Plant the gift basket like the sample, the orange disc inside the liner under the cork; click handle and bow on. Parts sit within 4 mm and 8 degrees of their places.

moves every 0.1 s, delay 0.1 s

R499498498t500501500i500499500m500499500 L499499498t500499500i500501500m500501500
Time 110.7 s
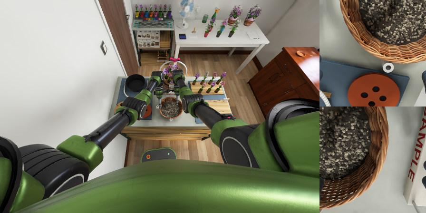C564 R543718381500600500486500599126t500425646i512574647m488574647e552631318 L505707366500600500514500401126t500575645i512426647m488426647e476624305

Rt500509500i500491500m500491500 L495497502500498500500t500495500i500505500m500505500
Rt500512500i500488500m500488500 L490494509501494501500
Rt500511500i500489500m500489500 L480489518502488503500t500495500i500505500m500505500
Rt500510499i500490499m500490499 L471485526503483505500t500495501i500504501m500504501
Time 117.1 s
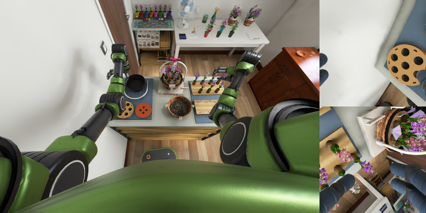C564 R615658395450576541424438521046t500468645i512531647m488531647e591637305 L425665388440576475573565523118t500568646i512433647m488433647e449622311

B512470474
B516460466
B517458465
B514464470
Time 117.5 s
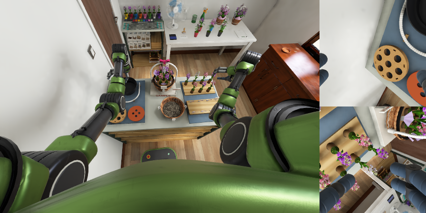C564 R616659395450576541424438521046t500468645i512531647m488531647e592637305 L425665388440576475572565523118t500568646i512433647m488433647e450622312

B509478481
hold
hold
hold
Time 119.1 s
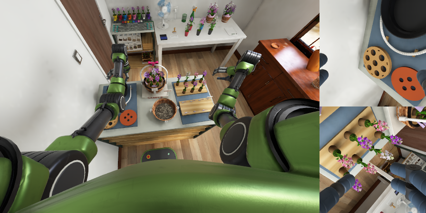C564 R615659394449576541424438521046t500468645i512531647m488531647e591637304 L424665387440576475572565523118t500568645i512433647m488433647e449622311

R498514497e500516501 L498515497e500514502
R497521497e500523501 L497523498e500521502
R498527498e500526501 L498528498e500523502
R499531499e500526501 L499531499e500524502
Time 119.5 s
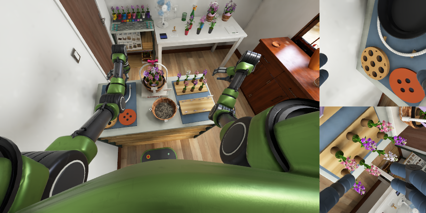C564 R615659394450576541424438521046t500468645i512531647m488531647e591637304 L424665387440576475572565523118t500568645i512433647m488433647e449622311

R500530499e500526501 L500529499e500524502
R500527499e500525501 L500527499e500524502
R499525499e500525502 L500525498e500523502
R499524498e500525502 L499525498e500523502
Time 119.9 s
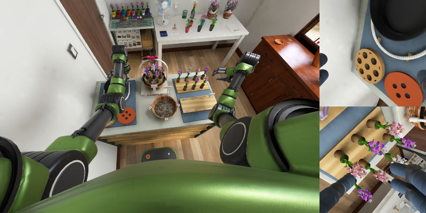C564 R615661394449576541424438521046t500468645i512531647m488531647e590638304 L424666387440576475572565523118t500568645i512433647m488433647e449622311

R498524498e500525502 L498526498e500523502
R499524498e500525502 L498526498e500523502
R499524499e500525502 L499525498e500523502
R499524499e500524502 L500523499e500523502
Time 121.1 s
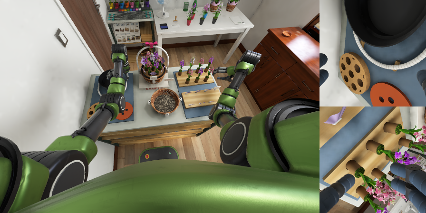C564 R615658394449576541424438521046t500468645i512531647m488531647e591637305 L424664387440576475572565523118t500568645i512433647m488433647e449622311

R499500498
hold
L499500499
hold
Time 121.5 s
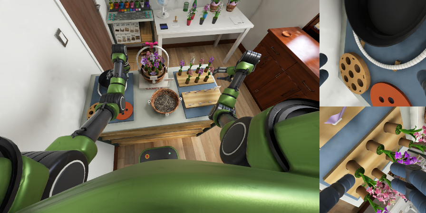C564 R615659394449576541424438521046t500468645i512531647m488531647e591637305 L424665387440576475572565523118t500568645i512433647m488433647e449622311

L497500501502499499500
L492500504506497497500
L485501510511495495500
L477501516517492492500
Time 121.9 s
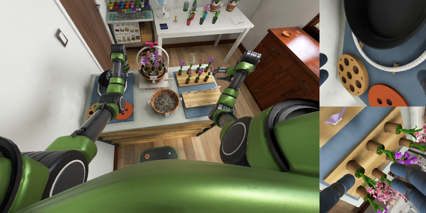C564 R615659394449576541424438521046t500468645i512531647m488531647e591637305 L422665389442579478573562528118t500568645i512433647m488433647e447623311

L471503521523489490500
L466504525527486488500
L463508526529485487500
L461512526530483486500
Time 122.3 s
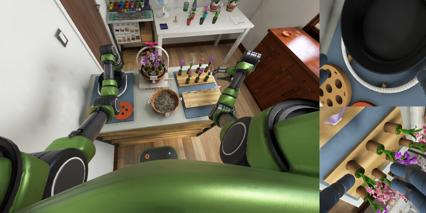C564 R615659394449576541424438521046t500468645i512531647m488531647e591637305 L412667398455589495573540554118t500568645i512433647m488433647e439626307

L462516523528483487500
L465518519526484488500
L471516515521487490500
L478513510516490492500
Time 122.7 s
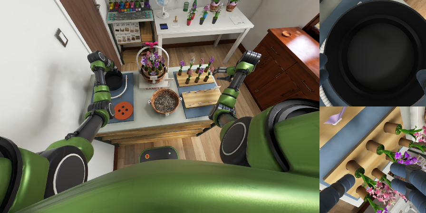C564 R615659394449576541424438521046t500468645i512531647m488531647e591637305 L401673406467593515565510576118t500568645i512433647m488433647e433630301

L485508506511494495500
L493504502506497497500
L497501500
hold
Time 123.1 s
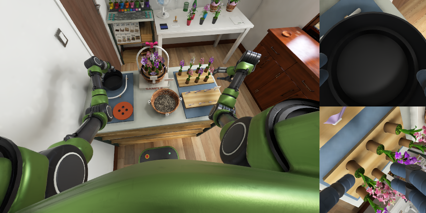C564 R615659394449576541424438521046t500468645i512531647m488531647e591637305 L397675408471593522560500580118t500568645i512433647m488433647e431631299

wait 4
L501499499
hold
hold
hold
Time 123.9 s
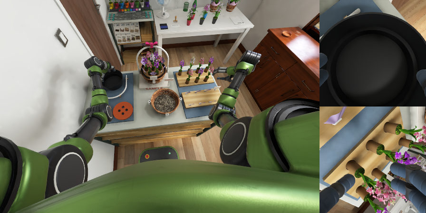C564 R615659394449576541424438521046t500468645i512531647m488531647e591637305 L397675408470593522561500580118t500568645i512433647m488433647e431631300

L500508498
L501518498
L502529497
L503535497
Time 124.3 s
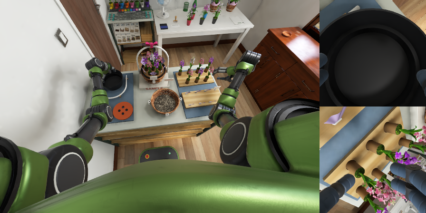C564 R615659394449576541424438521046t500468645i512531647m488531647e591637305 L398680408470593522561500580118t500568645i512433647m488433647e431632299

L503535497
L502532497
L501525497
L500520498
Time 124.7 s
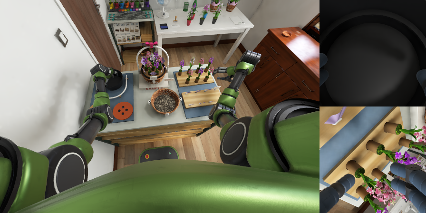C564 R615659394449576541424438521046t500468645i512531647m488531647e591637305 L398691407470593522561500580118t500568645i512433647m488433647e432632299

L500512498
hold
hold
hold
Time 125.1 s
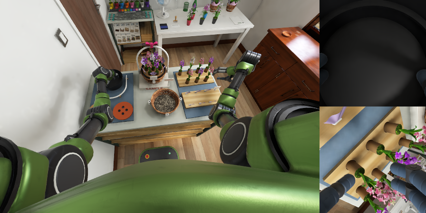C564 R615659394449576541424438521046t500468645i512531647m488531647e591637305 L399694407471593522561500580118t500568645i512433647m488433647e432632299

hold
Lt500514497i500489498m500489498
Lt500517494i500485495m500485495
Lt500518494i500485495m500485495
Lt500513493i500484493m500486494
Lt500521487i500481490m500483491
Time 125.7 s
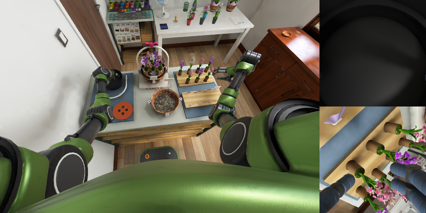C564 R615659394449576541424438521046t500468645i512531647m488531647e591637305 L399694407471593522561500580126t500579644i512425645m488424645e432632299

Lt500527480i500476486m500479488
Lt500533475i500474483m500474483
hold
hold
L500489499
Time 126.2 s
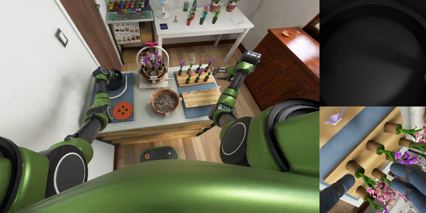C564 R615659394449576541424438521046t500468645i512531647m488531647e591637305 L399694407471593522561500580126t500579644i512424646m488424645e432632299

L501479499
L505469496501504500500
L513465490501509500500
L527464480501517500500
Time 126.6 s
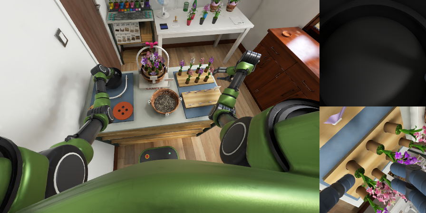C564 R615659394449576541424438521046t500468645i512531647m488531647e591637305 L400686406471593524564500577126t500579644i512424646m488424645e432634296

L542465471500522500500
L554469464500525500500
L560472460500526500500
L564476458500526499500
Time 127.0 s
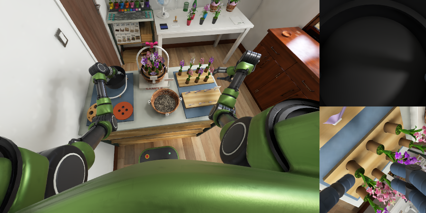C564 R615659394449576541424438521046t500468645i512531647m488531647e591637305 L417675396479592532582499557126t500579644i512424646m488424645e438643287

L564478457500526499500
L565480457500525499500
L565481457500525500500
L565482457500525500500
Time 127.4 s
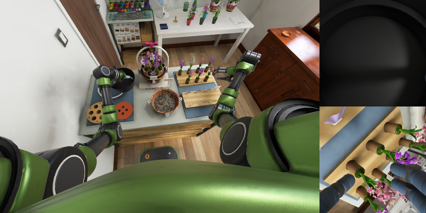C564 R615659395449576541424438521046t500468645i512531647m488531647e591637305 L439668382489592537595499531126t500579644i512424646m488424645e444649277

L566483458500525499500
L567485459500525499500
L569487462500524499500
L571490465500524499500
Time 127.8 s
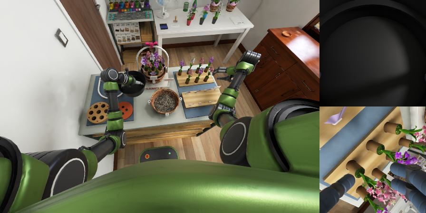C564 R615659395449576541424438521046t500468645i512531647m488531647e591637305 L462663369500592539600499502126t500579644i512424646m488424645e450652271

L573493469499525500500
L575497473499525500500
L576501475499525500500
L576505477499526500500
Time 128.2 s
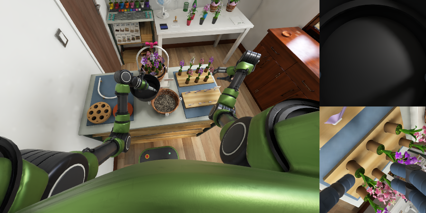C564 R615659395449576541424438521046t500468645i512531647m488531647e591637305 L488661360510592537596500473126t500579644i512424646m488424645e456653269

L574508478499526500500
L565514481499526500500
L554520484500524500500
L534527489500518500500
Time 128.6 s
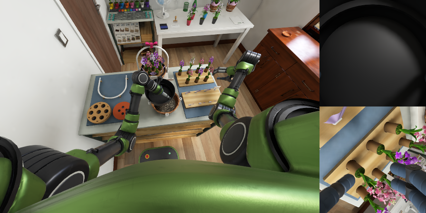C564 R615659395449576541424438521046t500468645i512531647m488531647e590637305 L511666354520593532584500446126t500579644i512424646m488424645e462652271

L517530494
L505529497
L500525498
L499516498
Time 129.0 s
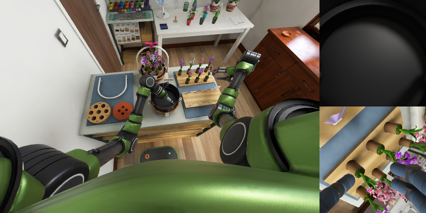C564 R615659395449576541424438521046t500468645i512531647m488531647e590637305 L516676353523593530579500439126t500579644i512424646m488424645e463652269

hold
hold
hold
hold
hold
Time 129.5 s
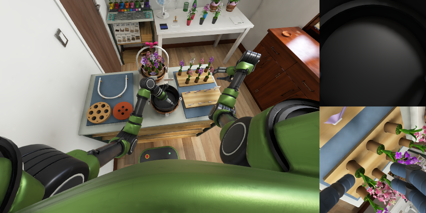C564 R615659395449576541424438521046t500468645i512531647m488531647e590637305 L516678353523593530579500439126t500579644i512424646m488424645e463652269

hold
hold
L498499499
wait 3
L501504501497501502500
L502509502494501504500
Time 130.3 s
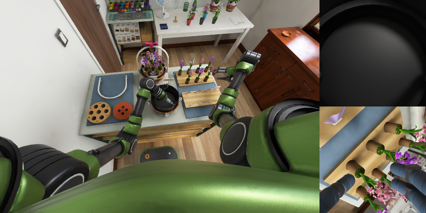C564 R615659395449576541424438521046t500468645i512531647m488531647e590637305 L516678353523593529579500439126t500579644i512424646m488424645e463652269

L502514503493500504500
L501518502495500503500
L500520501
L500519500
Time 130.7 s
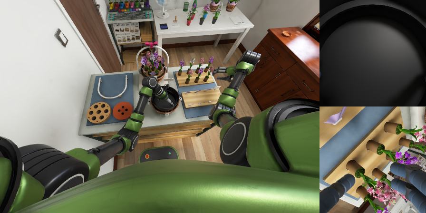C564 R615659395449576541424438521046t500468645i512531647m488531647e590637305 L517684354519596523579499438126t500579644i512424646m488424645e464651272

L499512499
L499506499
hold
hold
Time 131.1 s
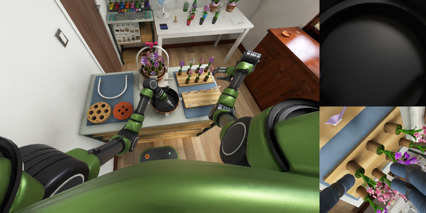C564 R615659395449576541424438521046t500468645i512531647m488531647e590637305 L517688354519595523579499438126t500579644i512424646m488424645e464651272

L499500500
hold
L496499499
L491499498
L486499496
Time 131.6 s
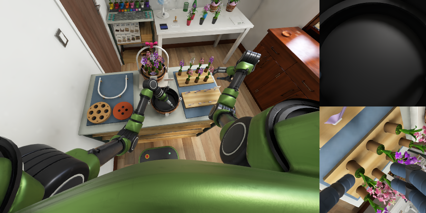C564 R615659395449576541424438521046t500468645i512531647m488531647e590637305 L516688354519595523578499438126t500579644i512425646m488424645e464651271

L483499495
L480500494499499500500
L479500493
L479500493
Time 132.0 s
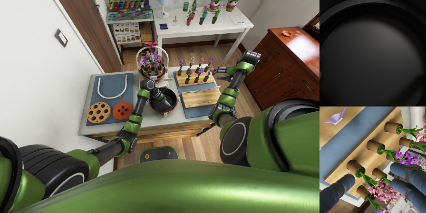C564 R614659395449576541424438521046t500468645i512531647m488531647e590637305 L511688352519596523579499438126t500580643i512425646m488425645e461652269

L480500494t500519488i500479488m500481490
L484500495t500526481i500474484m500476486
L489501496t500530477m500473484
Lt500530476
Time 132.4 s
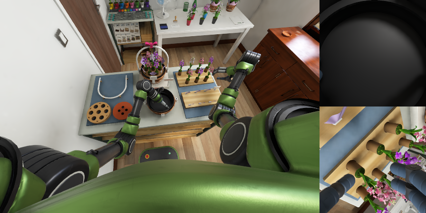C564 R614659395449576541424438521046t500468645i512531647m488531647e590637305 L506688351519596523579499438126t500580643i512425646m488426646e460653267

hold
L497500498
hold
hold
L500501499
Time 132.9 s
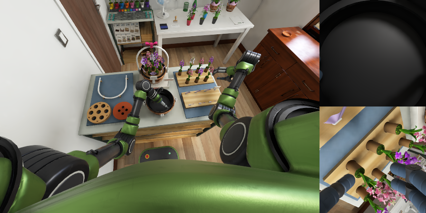C564 R615659395449576541424438521046t500468645i512531647m488531647e590637305 L506688351519596522579499439126t500580643i512425646m488426646e460653267

L502502499
L502502500
hold
L500500499
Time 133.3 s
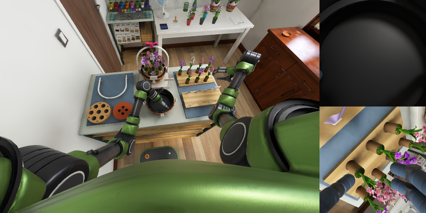C564 R615659395449576541424438521046t500468645i512531647m488531647e591637305 L507689351518596523579499439126t500580643i512425646m488425646e460653267

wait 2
Lt500490502i500508501m500507501
L500498499
L500489499
L500479499t500492502i500505501m500505501
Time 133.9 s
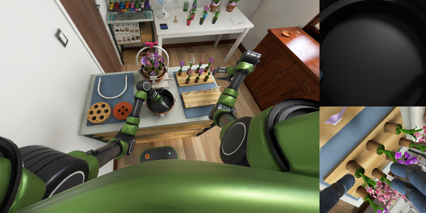C564 R615659395449576541424438521046t500468645i512531647m488531647e590637305 L507688351519596523579499439126t500573645i512430646m488430646e460653268

L499469499t500483504i500514503m500513503
L499463499t500498500i500501500m500501500
L499462499501499499500t500489502i500510502m500509502
L500462499503498498500t500506498i500495499m500495499
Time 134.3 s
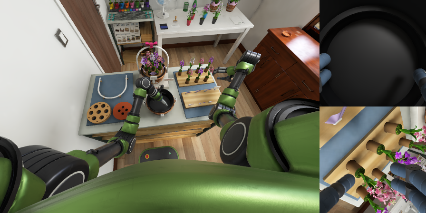C564 R615659395449576541424438521046t500468645i512531647m488531647e590637305 L507678351519596523579499439109t500563647i512438648m488437648e461652270

L501457499509495495500m500496499
L501451498515492493500
L499445497518491492500
R499498498 L497444496518491492500
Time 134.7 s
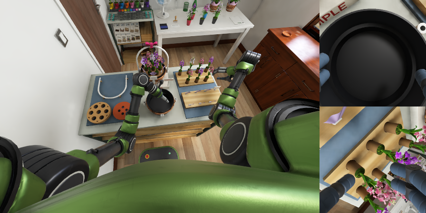C564 R615659395449576541424438521046t500468645i512531647m488531647e590637305 L507663351522591535583501444116t500567646i512434647m488434647e460653267

L497453497515494494500
L497465498511496496500
L499480499506498498500
hold
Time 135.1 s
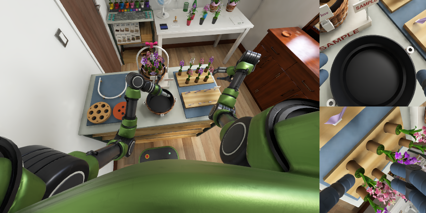C564 R615659395449576541424438521046t500468645i512531647m488531647e591637305 L507648351524582551587505451117t500568646i512434647m488433647e460654266

hold
L499499498
hold
hold
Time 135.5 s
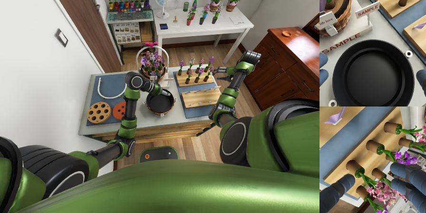C564 R615659395449576541424438521046t500468645i512531647m488531647e590637305 L507647351524582552587505451117t500568646i512434647m488433647e460654265

hold
L489504498500498500500t500496500i500503500m500503500
L478510496500496500500t500489500i500511500m500511500
L463519494499494501500t500489500m500511500
L451525491499492501500t500489500i500510500m500511500
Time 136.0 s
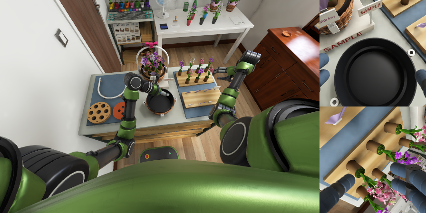C564 R615659395449576541424438521046t500468645i512531647m488531647e590637305 L503649350523582553588505453105t500561646i512440647m488439647e457655262

L440531490498490502500t500489500i500510500m500511500
L433535488498488502500t500489500i500511500m500511500
L430538488498487502500t500489500i500511500m500511500
L430539487498487502500t500489500i500511500m500511500
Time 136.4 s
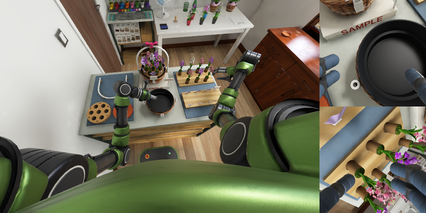C564 R615659395449576541424438521046t500468645i512531647m488531647e591637305 L483660347515583553593506464079t500548646i512452647m488452647e453658249

L430540487498487502500t500489500i500511500m500511500
L431541486497487503500t500489500i500511500m500512500
L432543486497487503500t500489500i500512500m500512500
L433543487498487503500t500494499i500504499m500504499
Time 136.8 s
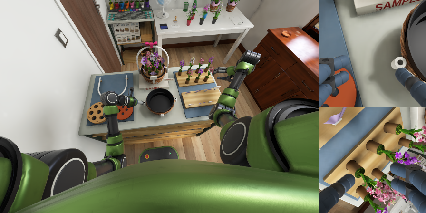C564 R615659395449576541424438521046t500468645i512531647m488531647e591637305 L459673343506585552597507478054t500536646i512464647m488465647e452659238

L438540487498488503500t500481495i500515497m500514497
L446535488499489503500t500496499i500503499m500503499
L458527490499491503500t500484495i500513497m500513497
L470519493499494502500t500507502i500497501m500497501
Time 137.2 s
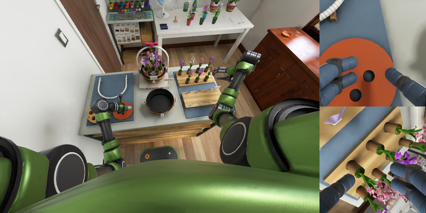C564 R615659395449576541424438521046t500468645i512531647m488531647e591637305 L439687339497586550599509491032t500523644i512474645m488474645e454659234

L483510496
L492504498500498501500m500494502
hold
hold
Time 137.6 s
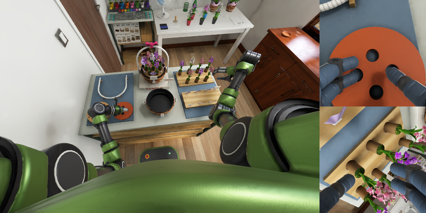C564 R615659395449576541424438521046t500468645i512531647m488531647e591637305 L433691337493587550599510495039t500528645i512472646m488472646e454659233

L500499499500500500500
hold
L500503500
L500510502
L500514503
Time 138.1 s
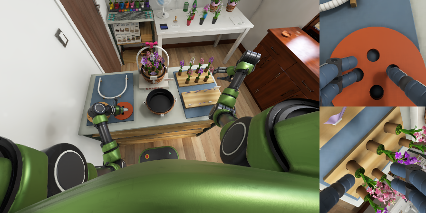C564 R615659395449576541424438521046t500468645i512531647m488531647e591637305 L433691338493587550599510496040t500529645i512472646m488472647e454659234

L499515502
L499513500
L499512499
L499510498
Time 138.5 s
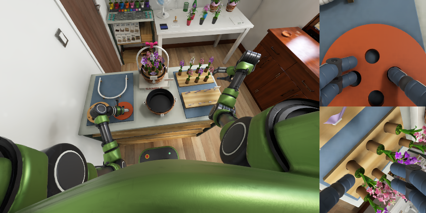C564 R615659395449576541424438521046t500468645i512531647m488531647e591637305 L433696338493587550599510496040t500529645i512472646m488472647e454659233

hold
hold
Lt500501501
hold
